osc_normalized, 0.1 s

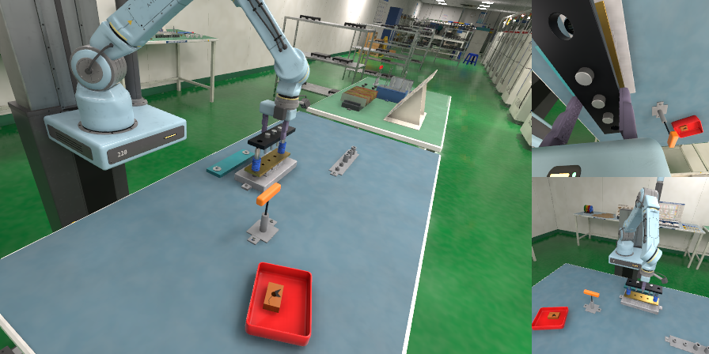R 547 241 148, 1 0 -100, 100 1 1, 56. Base. Camera 901 -495 486, -40 76 -52, 84 53 13

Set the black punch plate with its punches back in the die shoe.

[-0.003, -0.002, -0.020, 0.000, 0.009, 0.000, -0.28, 0.000, 0.000, 0.000]
